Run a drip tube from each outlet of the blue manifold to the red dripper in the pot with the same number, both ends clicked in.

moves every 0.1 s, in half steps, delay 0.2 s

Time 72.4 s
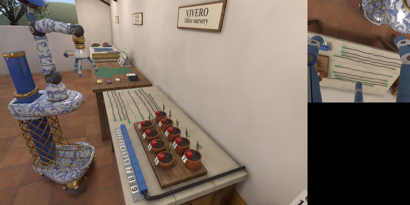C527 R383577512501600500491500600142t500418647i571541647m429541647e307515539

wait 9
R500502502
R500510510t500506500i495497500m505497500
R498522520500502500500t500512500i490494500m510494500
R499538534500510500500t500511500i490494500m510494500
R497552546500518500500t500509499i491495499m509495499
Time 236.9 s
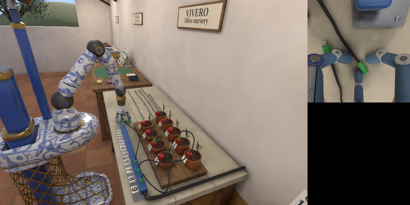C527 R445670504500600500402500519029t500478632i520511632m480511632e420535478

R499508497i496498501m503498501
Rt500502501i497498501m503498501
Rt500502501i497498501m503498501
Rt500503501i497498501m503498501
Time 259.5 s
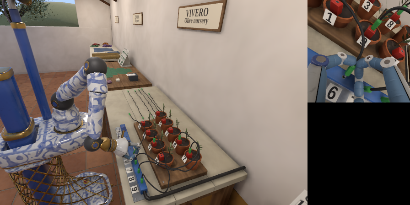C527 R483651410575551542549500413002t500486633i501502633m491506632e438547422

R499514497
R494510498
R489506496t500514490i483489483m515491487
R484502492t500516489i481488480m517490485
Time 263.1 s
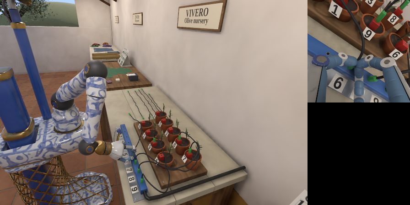C527 R478653408575550542549500413000t500488632i501502632m492505632e438550418

R498500499t500491501i517509500m489506500
R494496498t500489501i520510500m488506501
R486488492t500489502i520510502m490505503
R477480487t500495501i509504502
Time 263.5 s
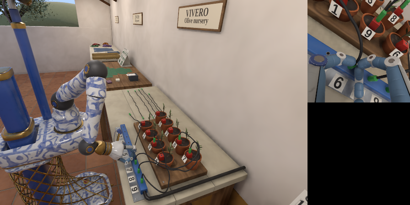C527 R478653407575551542549500413019t500481632i513508631m485509631e438549419

R475468486t500499500i502501501
R475454493500498500500t500501500
R482436508499492504500i498499500
R492422527499484508500t500501500
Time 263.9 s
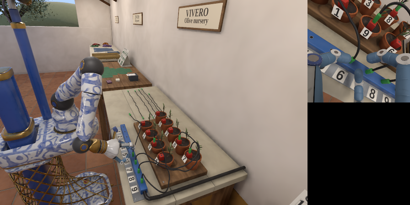C527 R472646405575551542549500413032t500476633i521512633m480511632e433543419

R497434552499466515500
R496456573496446522500
R496480584489430528500e503488555
R496496588485418528500e524506556
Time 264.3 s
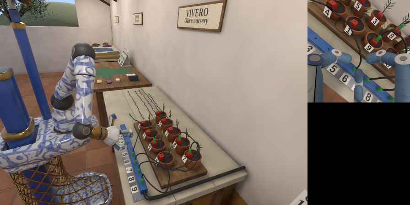C527 R470632416556560557569504428030t500477633i520511633m480511632e423531430

R497504587479412526500e527512557
R498506585474412522500e523512564
R497506587473414515500e513508571
R494506588471416508500e501502575
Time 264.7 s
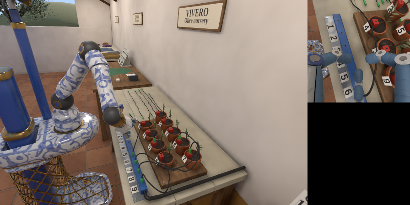C527 R468632435501576565597514482030t500477633i520511633m480511632e428533443

R493504587470416501500e488496577
R492504589471416493500e475492576
R492504589473418486500
R490504588477420481500
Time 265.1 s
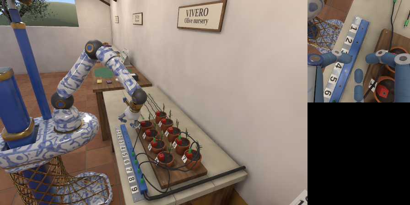C527 R465634454467588533590518541030t500477633i520511633m480511632e425532460

R487504585483420478500
R487506585488420474500
R487506585495420473500
R485504584502420473500
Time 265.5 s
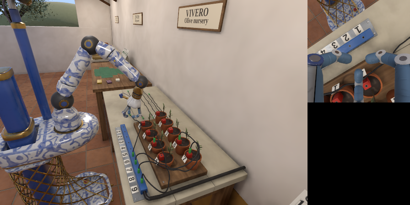C527 R463636473473596500552514584030t500477633i520511633m480511632e414528471

R486504582509420476500
R486506582514420480500
R488508583514420486500
R487506585512420492500
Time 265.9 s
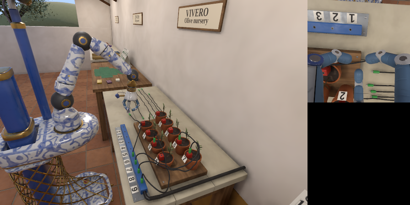C527 R461637491495600495494505600030t500477633i520511633m480511632e405524472

R487506589510418497500e500508522
R489510592504418500500
R488518600502426501500
R486528604502438501500
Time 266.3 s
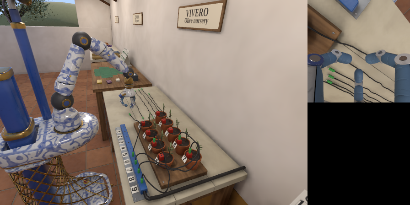C527 R459639511500600499436501577030t500477633i520511633m480511632e405526477

R488544587502460501500
R492556561502482501500
R496550533
R500534511501500498500
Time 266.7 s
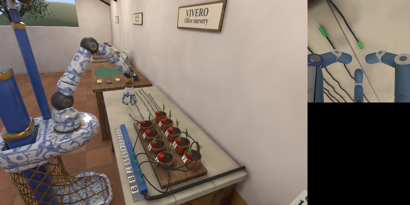C527 R456648531500600500414500551030t500477633i520511633m480511632e411534488

R499516502
hold
R501500498
hold
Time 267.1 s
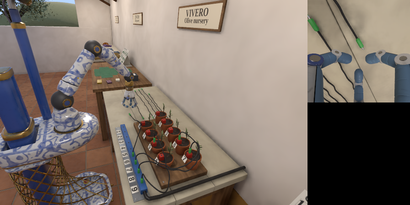C527 R456653532501600500414501551030t500477633i520511633m480511632e412537490

R501502498
R502510494
R505520487
R507536481502502501500
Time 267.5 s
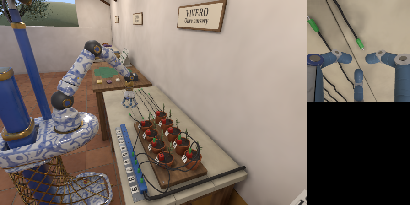C527 R456654532501600500414501551030t500477633i520511633m480511632e412537491

R509546478
R507544481500502500500
R503538486
R501534492
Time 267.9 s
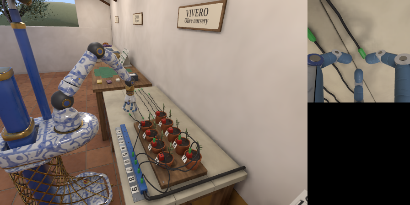C527 R458663528500600500415500552030t500477633i520511633m480511632e417540491

R501532496
R501526498
R501520498
hold
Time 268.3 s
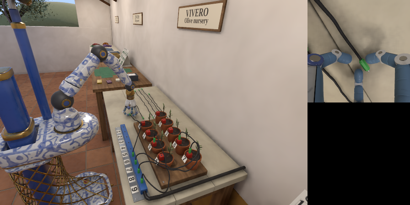C527 R458670527500600500415500552030t500477633i520511633m480511632e420544493

R500508500t500504501i496498501m503498501
hold
Rm503498501
Rt500503501i497498501m503498501
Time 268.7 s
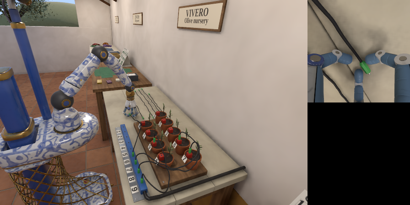C527 R458670527501600501415500552024t500480632i517510632m482510632e420544494

Rt500503501i497498501m503498501
Ri497498501m503498501
Rt500503501i499499501m501499501
Rt500503501i501501501m499501501
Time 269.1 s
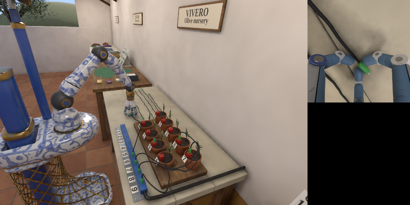C527 R458670527501600501415500552018t500483632i514508632m485508632e420544493

Rt500504500
Rt500504500
hold
Rt500503501i501500501
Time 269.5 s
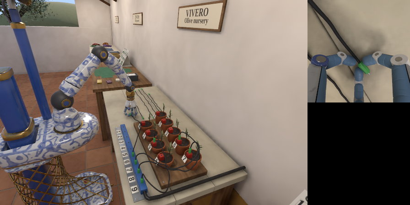C527 R459670527501600501415500552015t500487632i514509632m485509632e420544493

Rt500504501m499500501
hold
Rt500504501
Rt500504501
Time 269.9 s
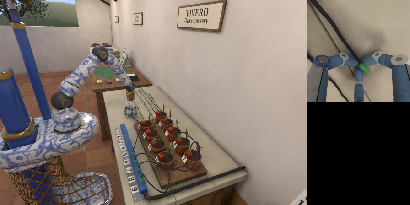C527 R459670527501600501415500552013t500491632i514509632m485509632e420544493

Rt500504501
Rt500504501
Rt500504501
Rt500504501
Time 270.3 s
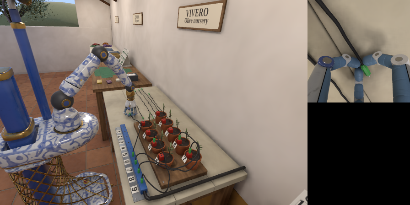C527 R459670527501600501415500552010t500496632i514509632m485509632e420544493

Rt500501499i497498499m503498499
Rt500505496i491494495m509494495
Rt500509492i485490490m514491490
Rt500510493i485491490m513493491
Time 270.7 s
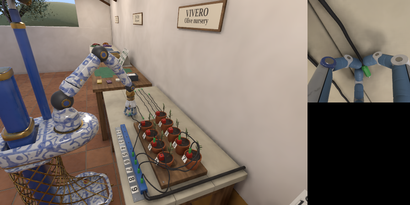C527 R459670527500600501415500552006t500498631i513509631m488507631e420544493

hold
Ri487491491
hold
hold
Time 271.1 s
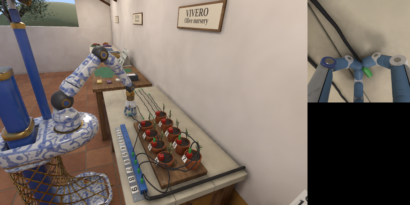C527 R458670526500600500415500552002t500499630i511508630m490505629e420545494

R499488502e489494502
R497468501
R491440495t500509493i486490490m511494492
R483418489t500508495i488491492m509495494
R467406481t500507495i490492493m507496495
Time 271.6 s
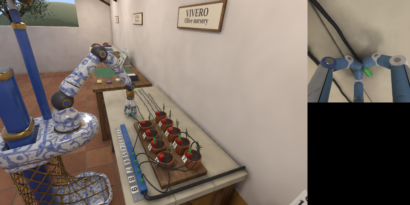C527 R458666526500600500415500552002t500499630i511509630m490505629e416540491

R451398473t500508495i488491492m509495494
R446398462499498502500t500510493i486490490m511494492
R449398455497498501500t500510492m512494491
R460400446496498500500
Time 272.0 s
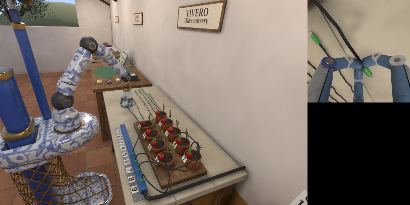C527 R448641520501600501414500552001t500499631i511509631m490505630e403526478

R471400435494496500500t500510492i486490489
R487404427491496496500
R500410421487496495500
R512416417483496494500
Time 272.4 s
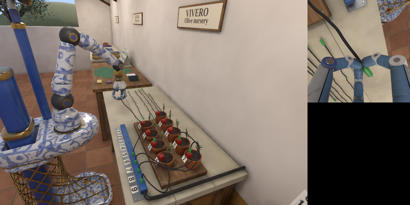C527 R441622508503600498413503550001t500500631i511509631m490505630e388517460

R523420412481496493500
R530422409482494491500
R532426410481494488500
R534432406479496488500
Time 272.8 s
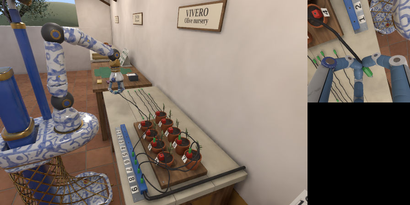C527 R445604489509599488412513546001t500500631i511509631m490505630e379515448

R539436404479496488500
R546444402481496488500
R551454400481496488500
R554464397479496488500
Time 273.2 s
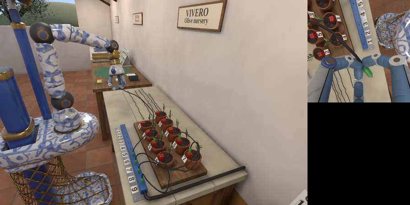C527 R452589468518595475412527540001t500500631i511509631m490505630e373515441

R557474395480496486500
R561482397482496487500
R565490396482494487500
R567496397480494486500
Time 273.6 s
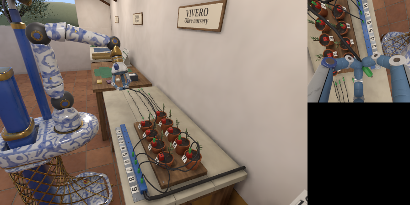C527 R464582445527589464414540533001t500500631i511509631m490505630e373515440

R565498396480496486500
R565496396482496485500
R567498397482494485500
R568500395480494484500
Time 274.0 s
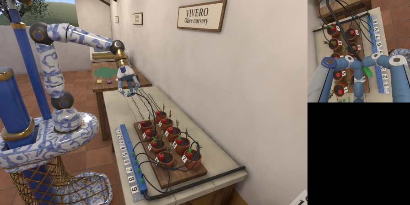C527 R479581422536581454418551524001t500500631i511509631m490505630e378515443

R569506398480494484500
R572524407482494485500
R574544419483494483500e586516533
R573568438483496483500
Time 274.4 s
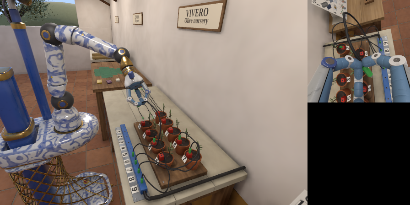C527 R494582400546570445423562514001t500500631i511509631m490505630e390516447

R568584462484496485500
R555586485487496489500
R540576500490496492500
R533574508492496493500
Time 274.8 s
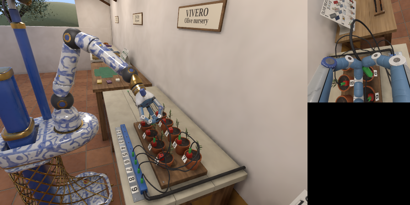C527 R509598388554559440429570505001t500500631i511509631m490505630e413525459

R537584514494496493500e607654658
R542590520493498495500e591668627
R533584515495498496500e564636574
R519572507497498497500e541600537
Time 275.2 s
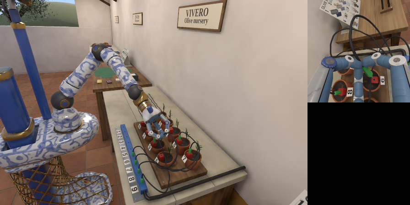C527 R518619390558553438432573500001t500500631i511509631m490505630e434553487

R509554504e523570524
R504536501t500507495i490492493m508496495e514546514
R498518499t500504498i494494497m504498498e506522507
R498506499e501506503
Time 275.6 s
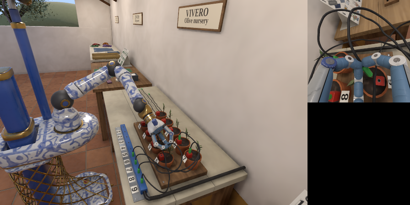C527 R521631391559551438433574498001t500500631i511509631m490505630e440569493

Rt500505497i493494496
hold
Rm505498497
hold
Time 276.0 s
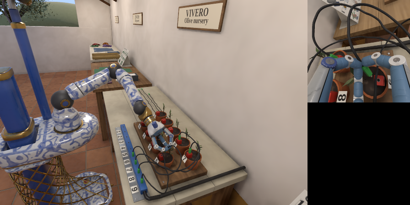C527 R521632391559551438433574498002t500499632i511508632m490505631e440570493

hold
R497508503
R492516505t500508494i489492492m509496494
R492516503t500510492i487491490m511495492
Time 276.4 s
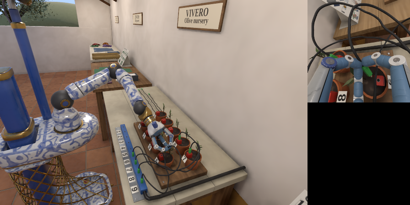C527 R521632391559551438433574498002t500499632i511508632m490505631e440571493

R496512500
R494510498
R490506498
R494510500i487490490
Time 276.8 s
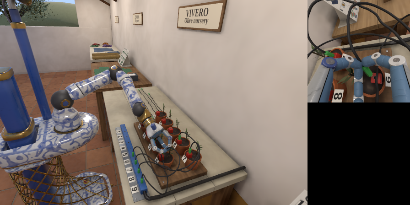C527 R519636391559552438433574498001t500500632i511509632m490505631e441574495

R500516500
R499514502
R496510505
R493506508t500512490i484489487m513493489
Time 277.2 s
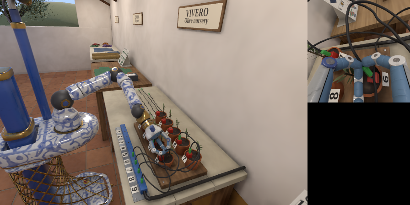C527 R519638391559552438433574499001t500499632i511509632m490505631e441577496

R492504510t500514488i482488484m516492486
R489504513t500516486i479486481m518491483
R486508514t500518485i478486479m520490481
R487510517t500519483i476485476m522489478
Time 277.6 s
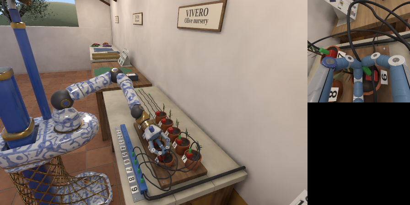C527 R517638392559552438433574499000t500500632i510508632m490504631e440578498

R490514515t500520482i476484475m523488477
R491524512
R495532509i476485475
R497532503
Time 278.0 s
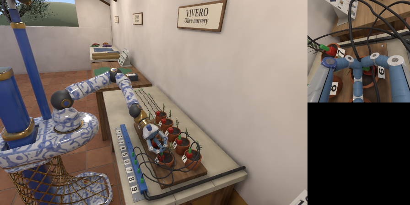C527 R514639394559551438433575498000t500499631i510506631m491503630e438579501

R498528499
R501526498
R504526500
R504526501
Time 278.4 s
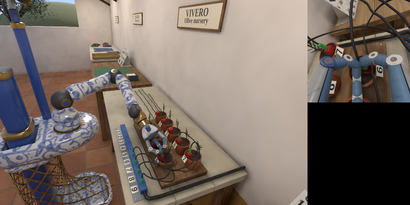C527 R514640394559551438434575498000t500497631i510504631m491501630e439581501

R500524506
hold
hold
R499504504
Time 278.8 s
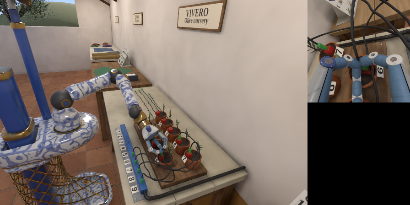C527 R514640394559551438434575499000t500497631i510504631m491501630e439580500

R499488504
R499488504t500521483i476487476
Rt500519484i477486477m522490479
Rt500519483i476485476m523489477
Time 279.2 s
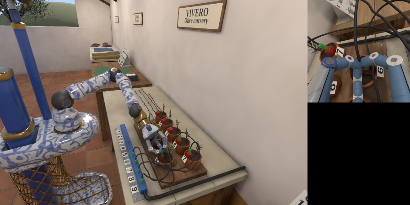C527 R514639394559552438433574499000t500501631i509506632m491503631e438578500

Rt500519482i476485474m523488476
Rt500519481i475484473m524488475
hold
R499504504
R499508504
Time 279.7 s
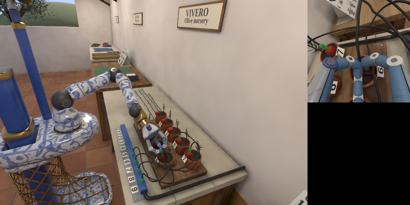C527 R514639395559552438433574498000t500501632i509507632m491503631e438578500

R499506504t500510488i482488482m517492483
R499500504t500491499i497497495m502501496
R499498504t500479501i509505500m491508501
R496492505t500477502i511507501m490509502
